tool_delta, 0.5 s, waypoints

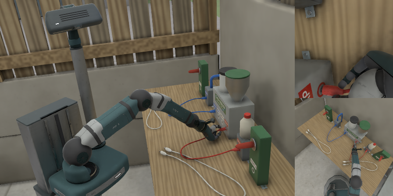R 306 912 1454, 72 15 68, 2 97 -23, 6, tips 15 32 124, 16 62 125, 6 43 74. Base. Camera 1780, -5 42 91, 99 11 0

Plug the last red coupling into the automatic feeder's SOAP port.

R500500500500500500494t502522492i504476491m500500497 B500500500
